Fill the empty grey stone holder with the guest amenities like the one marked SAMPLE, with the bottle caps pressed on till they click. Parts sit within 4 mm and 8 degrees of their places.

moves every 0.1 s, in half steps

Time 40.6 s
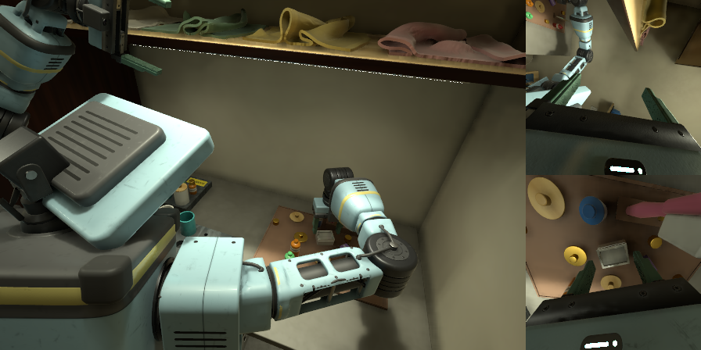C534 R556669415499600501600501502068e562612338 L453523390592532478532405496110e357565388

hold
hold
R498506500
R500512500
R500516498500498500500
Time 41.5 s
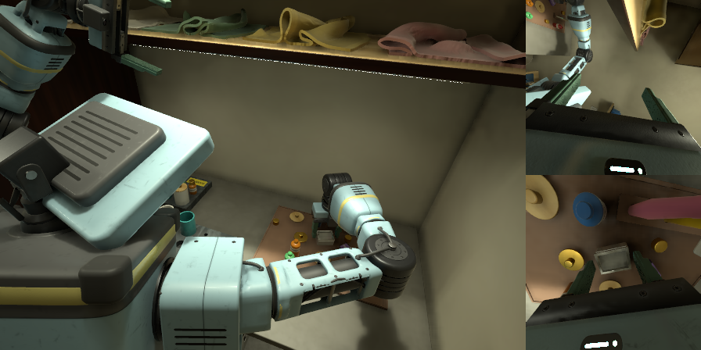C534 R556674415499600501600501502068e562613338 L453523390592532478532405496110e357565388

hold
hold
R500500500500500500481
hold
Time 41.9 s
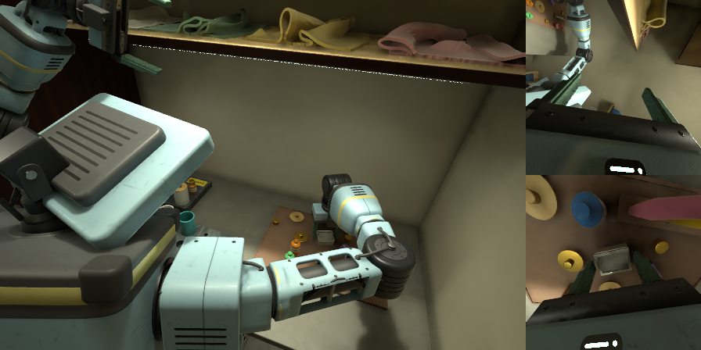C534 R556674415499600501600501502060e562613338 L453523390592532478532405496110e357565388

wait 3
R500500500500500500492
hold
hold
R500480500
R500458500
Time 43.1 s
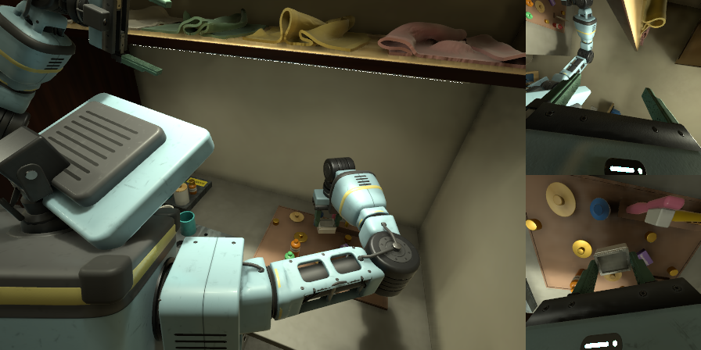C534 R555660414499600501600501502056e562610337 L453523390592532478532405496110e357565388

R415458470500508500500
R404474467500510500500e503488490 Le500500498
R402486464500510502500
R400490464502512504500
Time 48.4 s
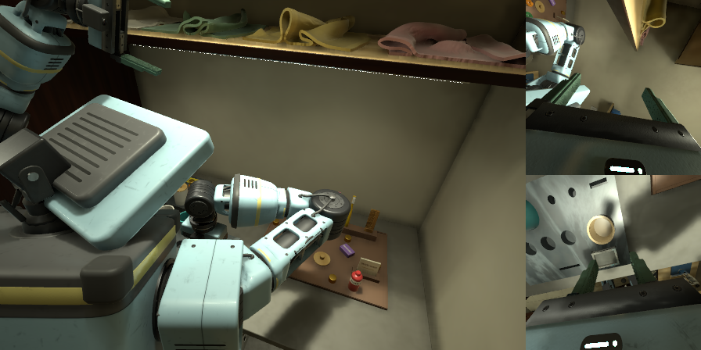C534 R465660381499600500591501459057e540613375 L453523390592532478532405496110e357565388

R598458518498514500500e575470408
R603470522500516498500e571478402
R605480524500516498500e560484399
R607484523500518500500
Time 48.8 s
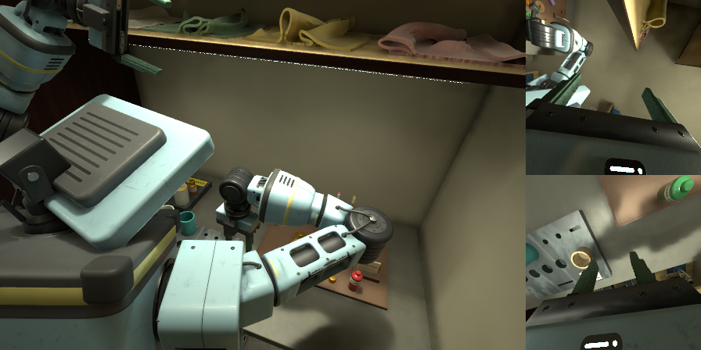C534 R488653385499600500586501449057e555608354 L453523390592532478532405496110e357565388

R609490521500520500500
R609496521500522498500
R609496523502524498500
R609498523502524500500
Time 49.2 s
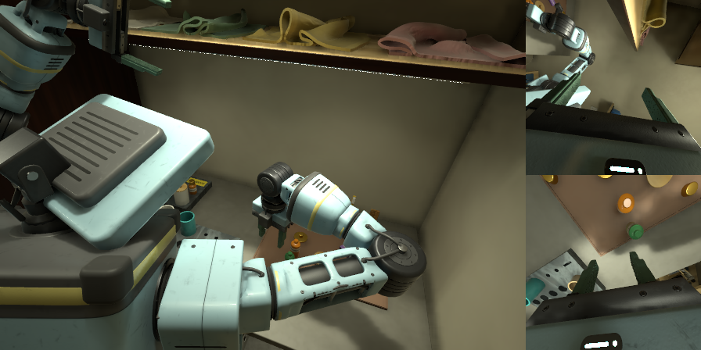C534 R511652390499600501576501435057e562607335 L453523390592532478532405496110e357565388

R609500521500522500500
R609502523500522498500
R609502523500522498500
R609504523500522498500
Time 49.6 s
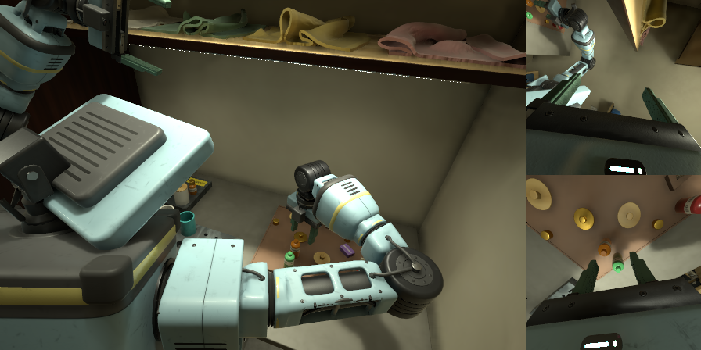C534 R535652395499600501565501424057e564607324 L453523390592532478532405496110e357565388

R609506523500520498500
R609508523502518500500
R609510523502518500500
R607514521500516498500
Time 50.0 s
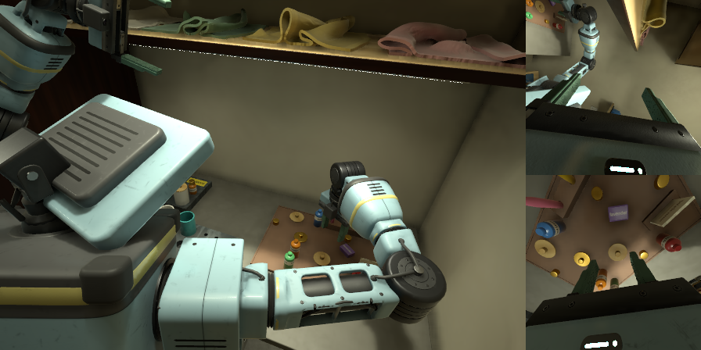C534 R559654400499600501553501415057e564607322 L453523390592532478532405496110e357565388

R599528520500512498500
R584542520502510498500
R548560513
R515570505
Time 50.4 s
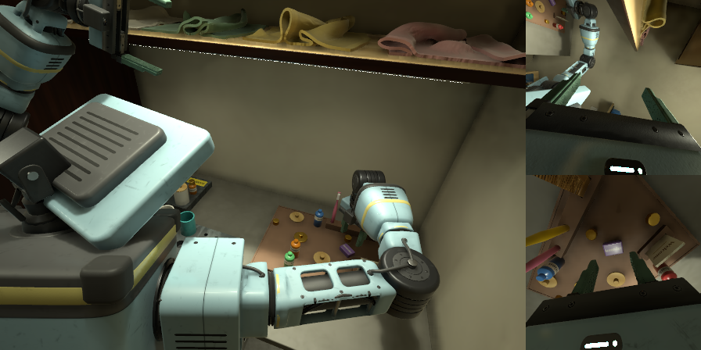C534 R573664403499600501548501412057e564608325 L453523390592532478532405496110e357565388

R498562502
R496544500
R498522500
hold
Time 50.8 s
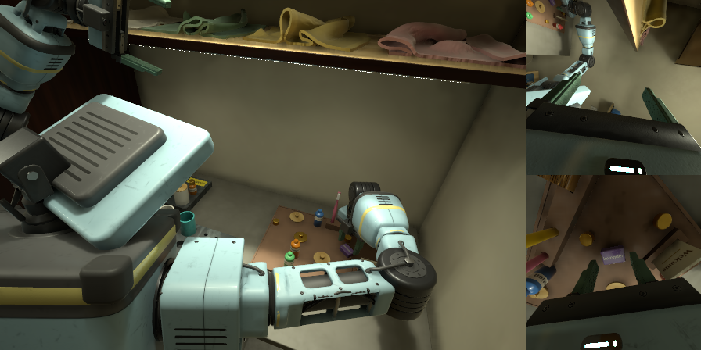C534 R573672403500600502548501412057e564609326 L453523390592532478532405496110e357565388

hold
R498502500
R500508502498504500500
R500514502498508500500
R500516502
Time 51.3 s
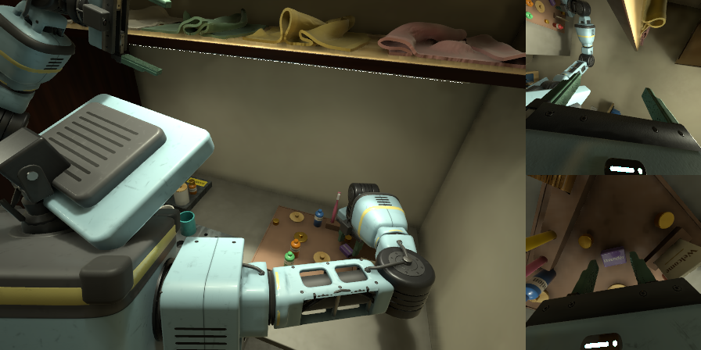C534 R573674403500600501545501411057e564610327 L453523390592532478532405496110e357565388

R500516500
R500516498
R500516500
R500510500
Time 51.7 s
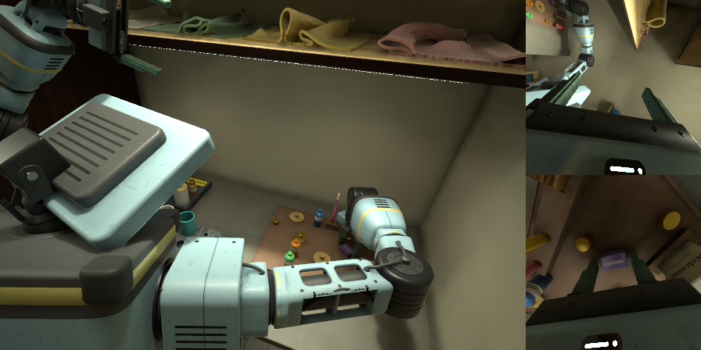C534 R573678403500600501545501411057e564610327 L453523390592532478532405496110e357565388

hold
hold
R500500500500500500482
hold
hold
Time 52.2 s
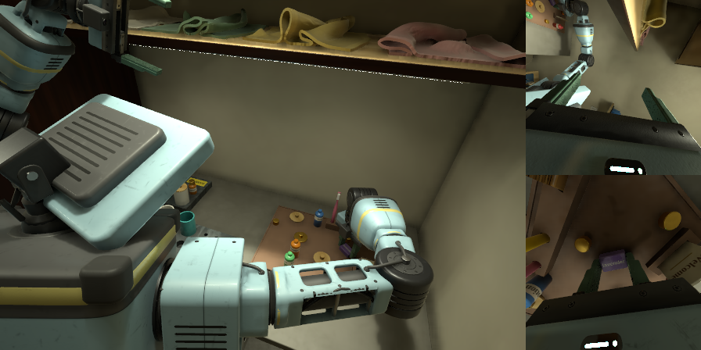C534 R573678403500600501545501411044e564610327 L453523390592532478532405496110e357565388

hold
hold
R500500500500500500495
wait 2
R500488500
R500472500
R500456500
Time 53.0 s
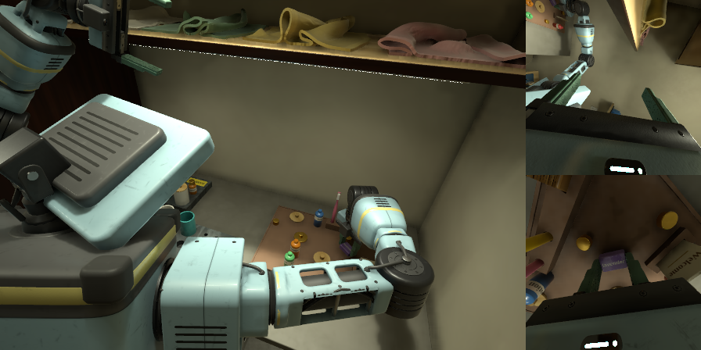C534 R573675403500600501545501411043e564610327 L453523390592532478532405496110e357565388

R500444500
R500434500
R494430499
R461438492500496500500
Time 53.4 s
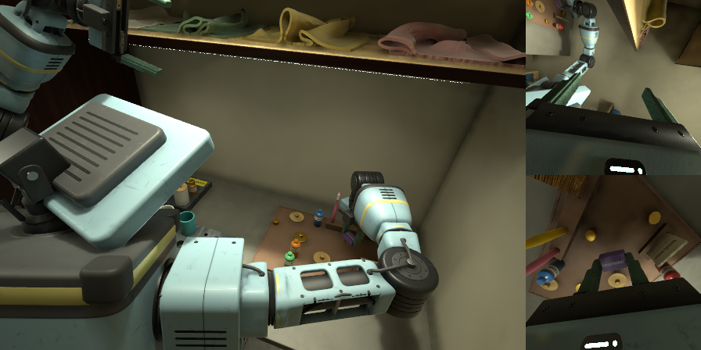C534 R573663403500600501545501411043e564608326 L453523390592532478532405496110e357565388

R424450486500492502500
R401466480500488502500
R391480479498484500500
R387490477498482500500
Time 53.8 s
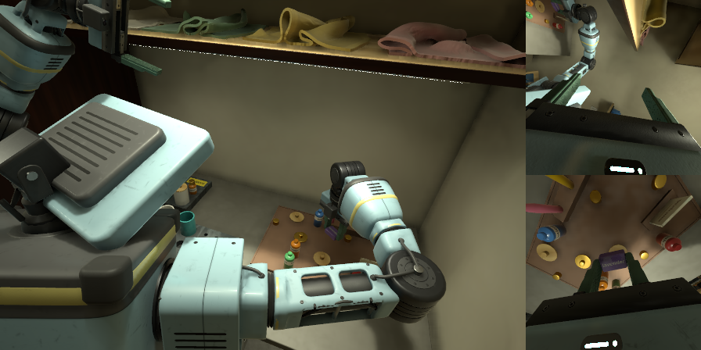C534 R554653399500600501553501415043e564607323 L453523390592532478532405496110e357565388

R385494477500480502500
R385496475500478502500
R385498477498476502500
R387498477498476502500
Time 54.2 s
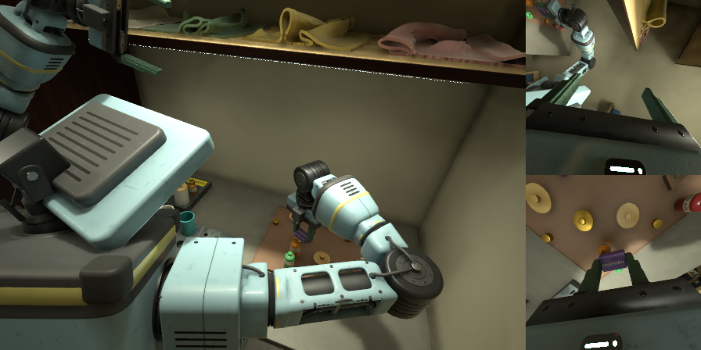C534 R529652394500600501566501425043e564607326 L453523390592532478532405496110e357565388

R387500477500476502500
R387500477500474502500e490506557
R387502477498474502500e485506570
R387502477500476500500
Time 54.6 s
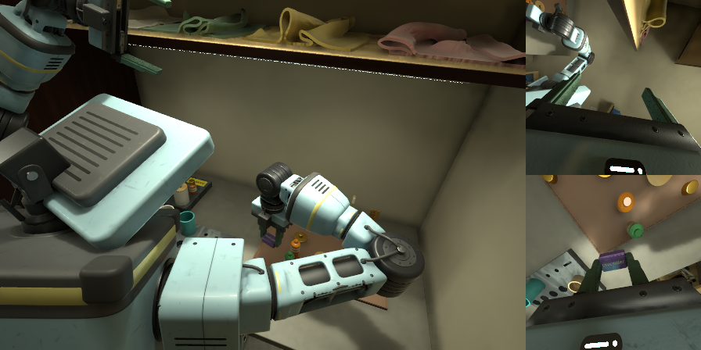C534 R508652389500600501577501436043e562609338 L453523390592532478532405496110e357565388

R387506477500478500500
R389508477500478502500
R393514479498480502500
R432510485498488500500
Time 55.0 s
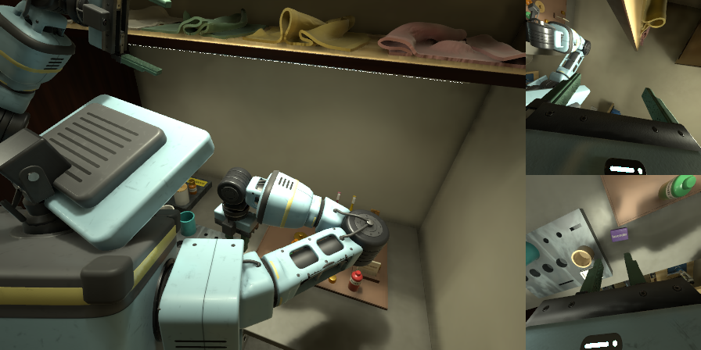C534 R484654384499600501587501450038e553613358 L453523390592532478532405496110e357565388

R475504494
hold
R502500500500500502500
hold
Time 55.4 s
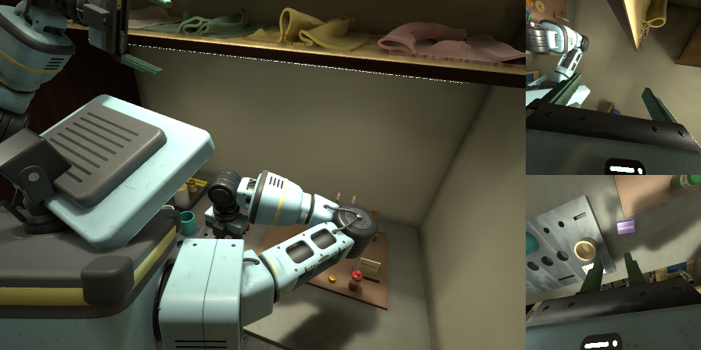C534 R478655383499600500588500453038e551613362 L453523390592532478532405496110e357565388

hold
R510516503500502500518
R525536506500504500500
R543564508500508500500
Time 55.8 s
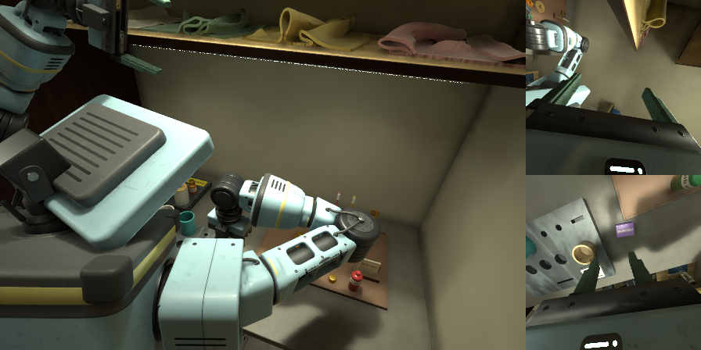C534 R480658384499600500588501452057e553615359 L453523390592532478532405496110e357565388

R553580511500510498500
R547570509500508498500
R531548507
R514524503
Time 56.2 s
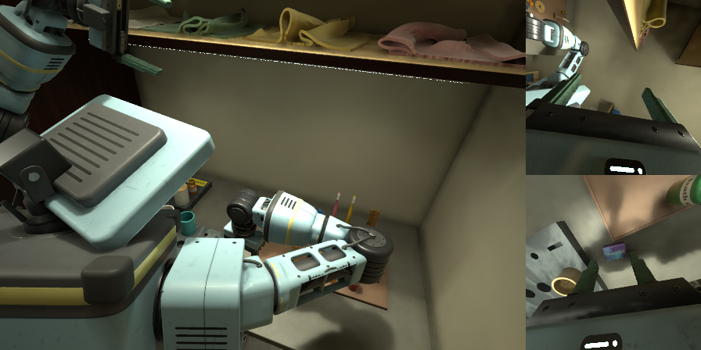C534 R490673386500600500585500447056e557618349 L453523390592532478532405496110e357565388

hold
R500500500
hold
R500500500500502500500
R502508500
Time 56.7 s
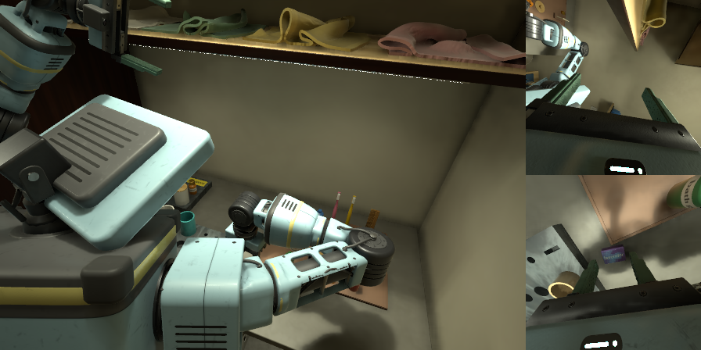C534 R490674386500600500585500447056e557619348 L453523390592532478532405496110e357565388

R502514500502502502500
R502520500
R500520500
R500520500
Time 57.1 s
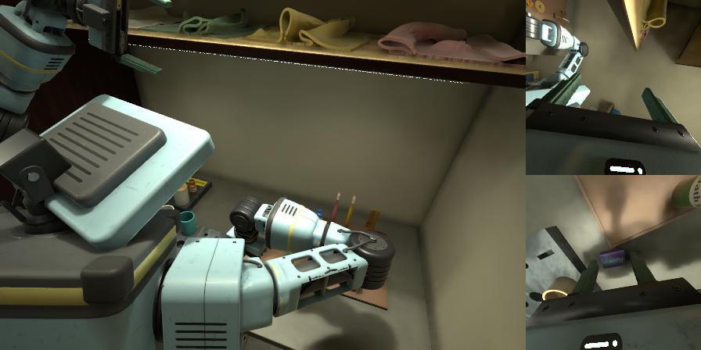C534 R491678386499600501584501446056e558620347 L453523390592532478532405496110e357565388

R498516500
hold
R500502500
hold
R500500500500500500483
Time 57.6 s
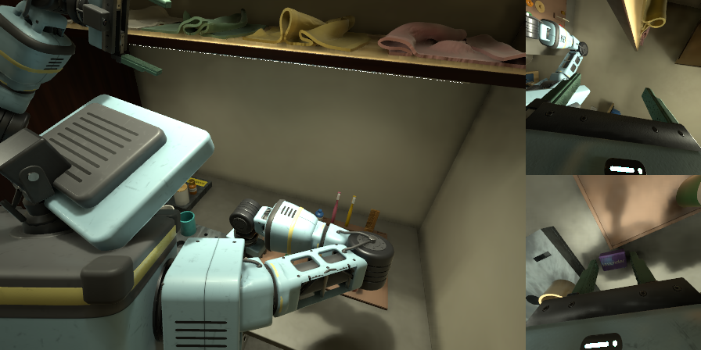C534 R490680386499600501584501446056e558620347 L453523390592532478532405496110e357565388

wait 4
R500500500500500500495
hold
hold
R500494500
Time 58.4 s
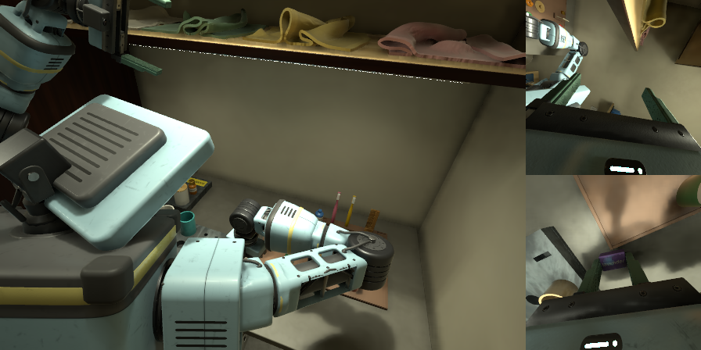C534 R490680386499600501584501446043e558620347 L453523390592532478532405496110e357565388

R500486500
R502476500
R500468500
R492454499
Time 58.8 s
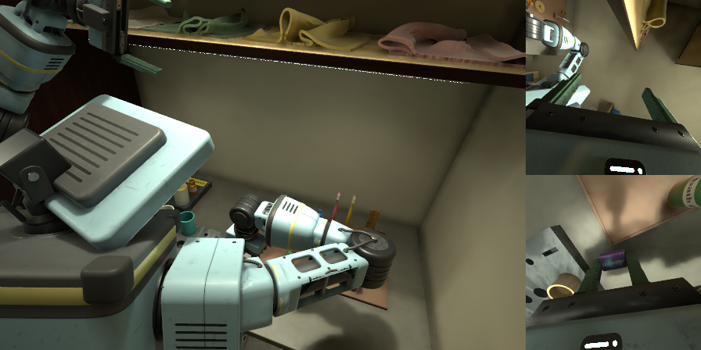C534 R490674386499600501584501446043e558619347 L453523390592532478532405496110e357565388

R478444496500498500500
R449446491500494500500e473490555
R422456486500488498500e456496585
R406474481500484498500e438506601
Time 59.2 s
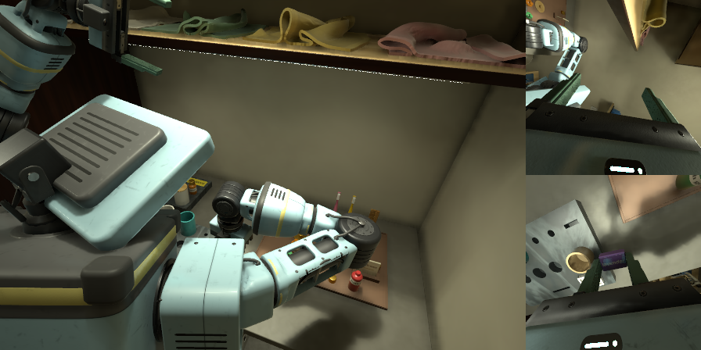C534 R480664384500600501587501450043e553617358 L453523390592532478532405496110e357565388

R401492480498482500500e429516598
R403510480498484502500e422522588
R414520483500486502500e423524574
R442526488
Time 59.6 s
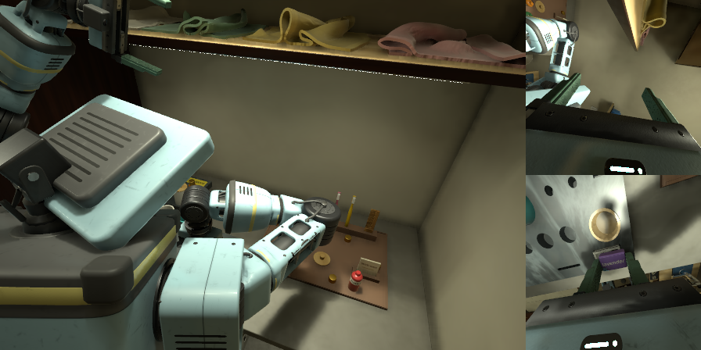C534 R460665380499600500592501461043e536621377 L453523390592532478532405496110e357565388

R471526493500496500500
R490518497
hold
hold
hold
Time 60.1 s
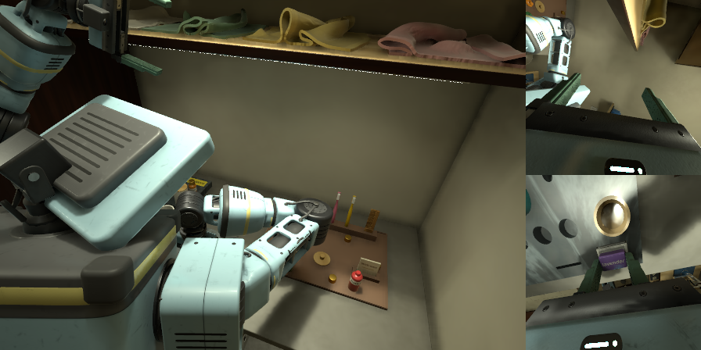C534 R456669379499600500593501462043e533624380 L453523390592532478532405496110e357565388

hold
R502504502
R502508502
R502512500
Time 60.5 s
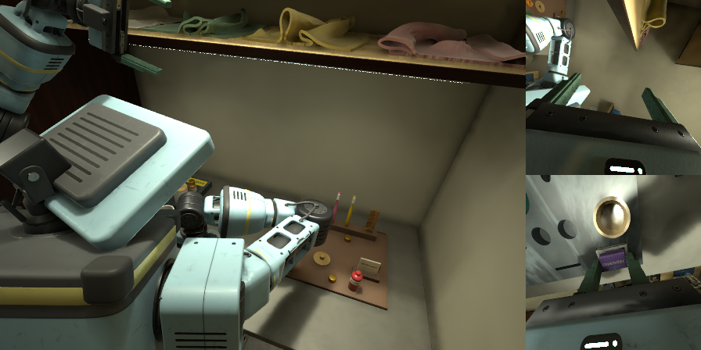C534 R456670379499600500593501462043e533625380 L453523390592532478532405496110e357565388

R500512500
R500510500
R500508500
R500506500
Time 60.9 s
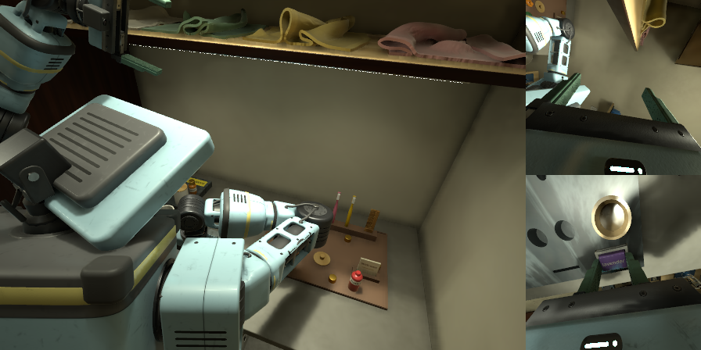C534 R456672379499600500593501462043e533626379 L453523390592532478532405496110e357565388

hold
hold
R500500500
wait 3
R500500500500500500510
R500500500500500500507
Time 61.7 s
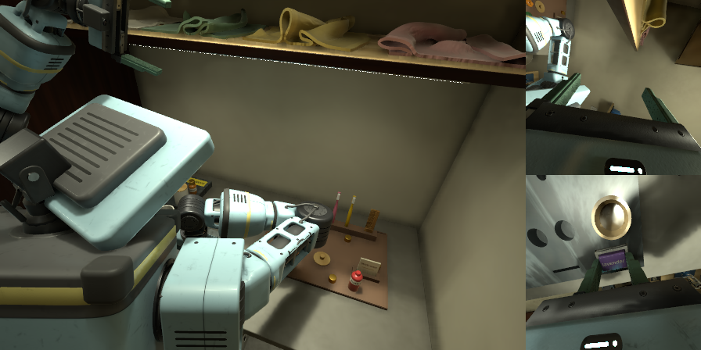C534 R456672379499600500593501462043e533626379 L453523390592532478532405496110e357565388

hold
hold
R500498500
R500486500
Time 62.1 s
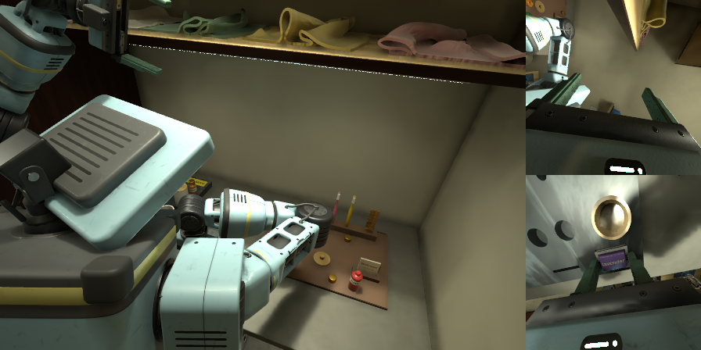C534 R456671379499600500593501462050e533626379 L453523390592532478532405496110e357565388

R502470500
R510450503
R525434508500500500492
R554432515500498500500
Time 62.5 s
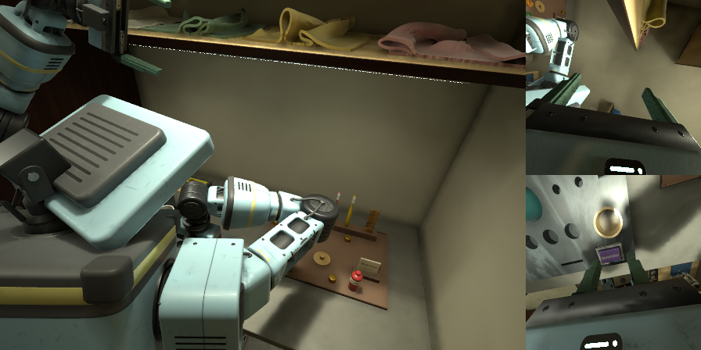C534 R459662380499600501593501462047e535620379 L453523390592532478532405496110e357565388

R581440522500494500500
R599458526500492500500
R605472528498492500500
R607486527498492500500
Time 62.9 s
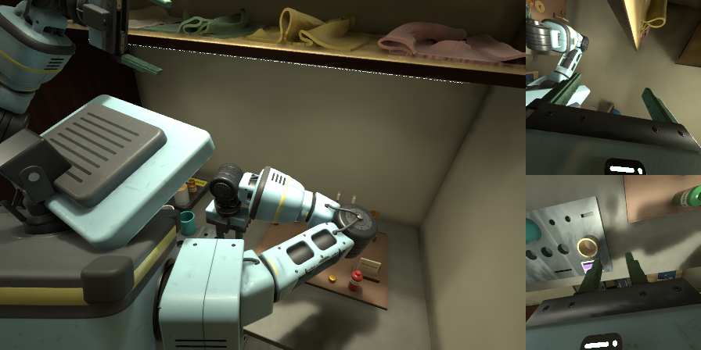C534 R482651386499600500595501468042e551614362 L453523390592532478532405496110e357565388

R607494529500490500500
R607498529502488500500
R609502529500488498500
R609506529500490498500
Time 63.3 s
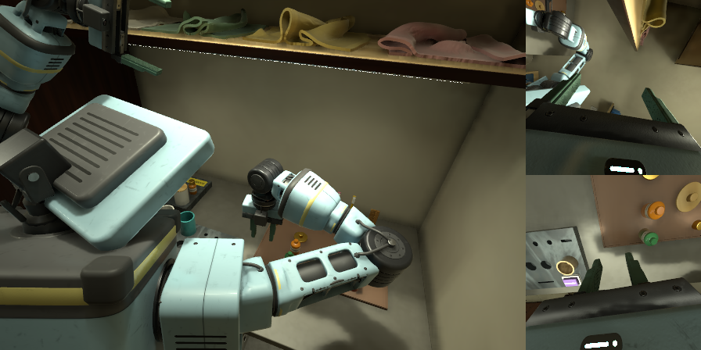C534 R505651392499600500597501476042e560611342 L453523390592532478532405496110e357565388

R607510529500490498500
R603518528502492500500
R593526525502494500500
R564530518500496498500
